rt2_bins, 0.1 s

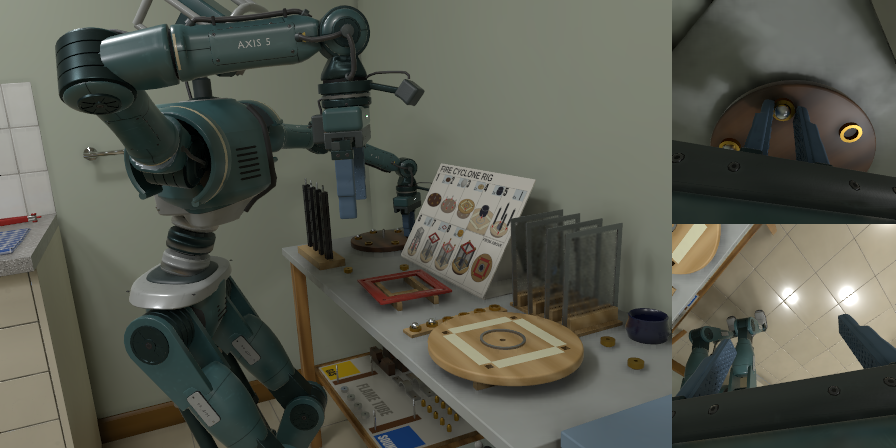R 386 -429 1110, 0 0 -100, 0 -100 0, 110. L 420 629 789, 1 -1 -100, -39 -92 0, 22. Base. Camera 482 -1161 1251, -16 96 -23, 99 15 -8

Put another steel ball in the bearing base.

0 128 128 128 128 128 128 0 128 128 129 128 128 128 186 128 128 128
